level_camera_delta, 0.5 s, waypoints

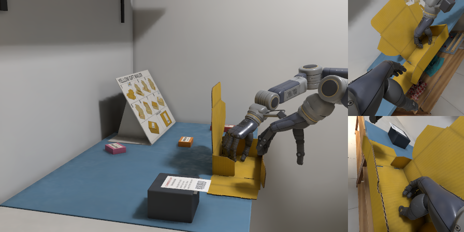R 230 412 1230, -11 99 -7, -83 -13 -54, 30, tips 14 25 125, 21 69 125, 4 69 125, -13 70 122, -28 72 109. L 306 321 992, -6 100 5, 79 8 -61, 90, tips 15 5 124, 21 -99 126, 4 -99 126, -13 -99 122, -28 -99 105. Base. Camera 1253, 0 21 98, 100 -1 0

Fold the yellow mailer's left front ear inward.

R500518503500500500506t502494501r500500500l500500500 L525565495499507499501t500500500i500500500m500500499r500500500l500500500 B500500499
